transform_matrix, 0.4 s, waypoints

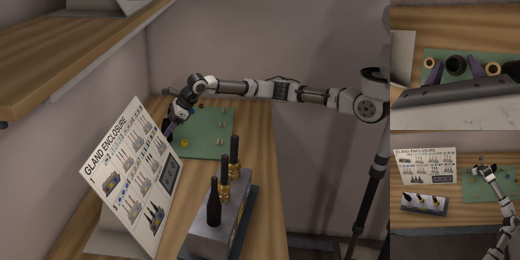R 964 32 56, 53 23 -82, 39 -92 0, 58. Base. Camera 563 1127 708, 22 -84 -49, -97 -24 -1
matrix: 0.756 0.390 0.526 0.964 0.318 -0.921 0.226 0.032 0.573 -0.003 -0.820 0.056; gripper: 0.058
base: 0.000 0.000 0.000

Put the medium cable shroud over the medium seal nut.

matrix: 0.757 0.389 0.526 0.964 0.316 -0.921 0.226 0.033 0.572 -0.005 -0.820 0.043
